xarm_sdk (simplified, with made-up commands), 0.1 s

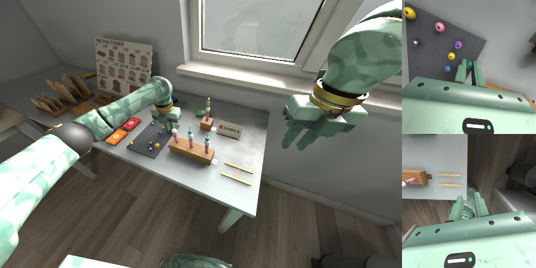R 440 -188 212, 0 1 -100, 0 -100 -1, 26. L 614 213 24, 1 0 -100, -9 -100 0, 13. Base. Camera 206 11 475, 66 9 -74, 14 -99 0
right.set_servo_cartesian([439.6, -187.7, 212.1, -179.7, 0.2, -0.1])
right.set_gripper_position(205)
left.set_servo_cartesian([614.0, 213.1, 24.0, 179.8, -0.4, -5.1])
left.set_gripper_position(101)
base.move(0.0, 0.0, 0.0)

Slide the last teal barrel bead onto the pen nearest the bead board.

right.set_servo_cartesian([439.6, -187.8, 212.1, -179.7, 0.2, -0.1])
left.set_servo_cartesian([612.6, 212.3, 42.5, 179.8, -0.5, -5.1])
left.set_gripper_position(69)
